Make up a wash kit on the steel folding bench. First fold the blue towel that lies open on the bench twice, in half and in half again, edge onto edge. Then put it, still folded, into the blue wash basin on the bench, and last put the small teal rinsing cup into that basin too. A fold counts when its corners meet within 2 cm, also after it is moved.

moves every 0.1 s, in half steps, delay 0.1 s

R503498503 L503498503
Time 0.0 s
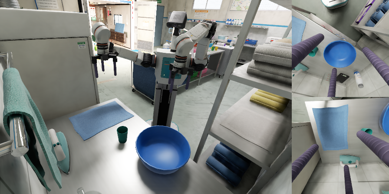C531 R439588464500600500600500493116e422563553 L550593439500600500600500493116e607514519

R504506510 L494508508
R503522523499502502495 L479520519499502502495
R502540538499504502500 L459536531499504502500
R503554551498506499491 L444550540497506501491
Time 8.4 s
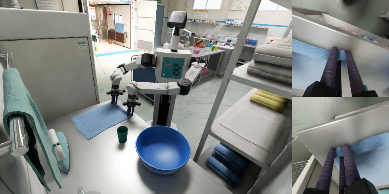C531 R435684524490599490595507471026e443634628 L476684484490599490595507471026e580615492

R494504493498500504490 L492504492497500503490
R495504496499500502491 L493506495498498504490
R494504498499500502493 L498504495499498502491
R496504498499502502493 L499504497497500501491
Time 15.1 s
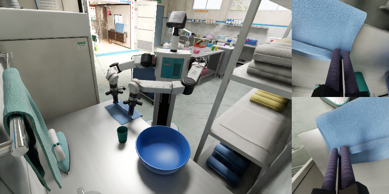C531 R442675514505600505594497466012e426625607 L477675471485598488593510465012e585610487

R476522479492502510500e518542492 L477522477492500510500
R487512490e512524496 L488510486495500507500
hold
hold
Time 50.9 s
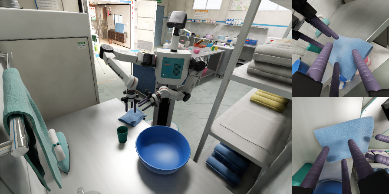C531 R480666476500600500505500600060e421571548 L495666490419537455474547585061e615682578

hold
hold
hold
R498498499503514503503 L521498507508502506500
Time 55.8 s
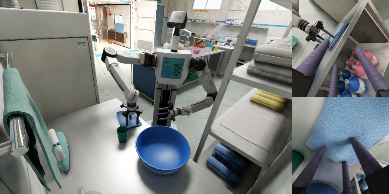C531 R483681455500600500467500594075e432572526 L534681485402510482493565575080e679666550

R521500522500464500500 L498498506466500494500e504494491
R521502522502464501500 L498500506466500494500
R522502525502462501500 L498500506466500492500
R521500526500464500500 L498500504466500492500
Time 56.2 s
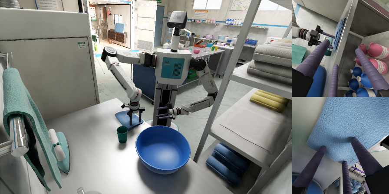C531 R487681459500600499446501584075e432570526 L534681486403510480497581558080e680665549

R521500528500464500500 L498498504464500493500e490512518
R519500527502464501500 L496500505464500493500
R519500527502464501500 L498500506466500492500
R519502527500464500500 L498498504466498492500e502498496
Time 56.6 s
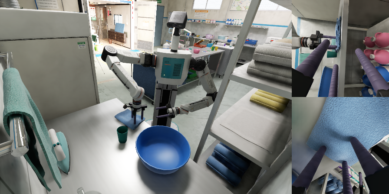C531 R492681464500600499423500564075e432569526 L533681487403510477502595531080e678667552

R516502524500468500500 L498498504466498492500
R510500517502480501500 L498500506472500495500
L498500504480500496500
L499498502490500498500
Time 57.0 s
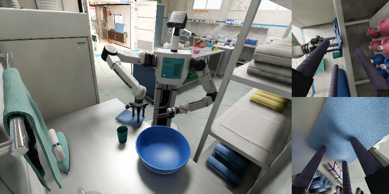C531 R495681469500600499411500546076e432568527 L532681487404509474507599507080e678667553

hold
hold
R506500507 L501500503500500500500
R511502511
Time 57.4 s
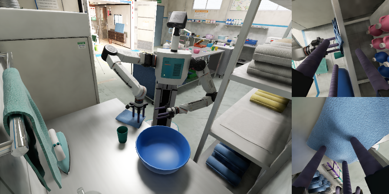C531 R495681469500600500411500546076e432568527 L532681487404509474508600503080e678668554

R514502514 L501498503
R512496514
R507478509
R502458505 L497498501500500500505
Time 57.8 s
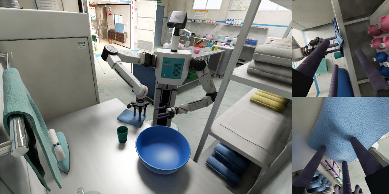C531 R497680471500600500411500546076e433568526 L532681487404509474508600503080e678668554

R493442506 L486496496
R479434509500500500503 L473494491500500500509e476510479
R452440517 L466494488e471512477
R428452526502500501505 L463496489498500499504
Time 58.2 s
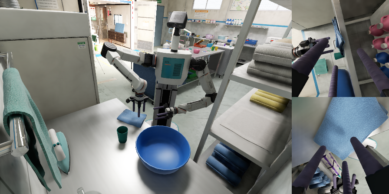C531 R494667472500600499411500545079e430564533 L528681486404509474508600503089e675669551

R416456530 L463494489
R413458531500500500503 L465496490
R415460532 L469498491
R418462531501500503504 L471500492
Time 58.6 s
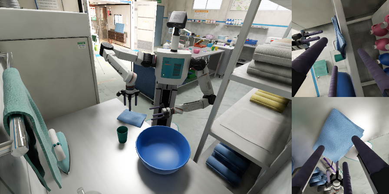C531 R476658478501600499411501545085e420567553 L520680483404509474508600502093e668671547

R425468529 L473498491
R430474527 L475500492500500500503e470512494
R435476527503500503505 L477500493e471510497
R438480528 L478500495e473510497
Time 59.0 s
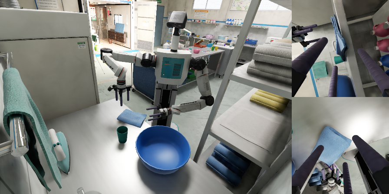C531 R461652483501600499411501545089e415581571 L514680481404509474509600502093e662674545

R440484529e501586539 L480500496e476508496
R438484528501502503504e504566536 L480500496e476508496
R427482534e507552540 L476500494e470508494
R422480537 L470502494e466510492
